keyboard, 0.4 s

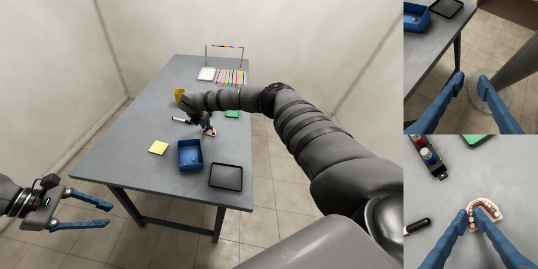R 22 589 671, 29 86 42, 82 1 -58, 9. L -280 497 180, 71 69 10, 13 0 -99, 26. Camera 630, 0 70 72, 100 0 0

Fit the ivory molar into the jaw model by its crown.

R> z13
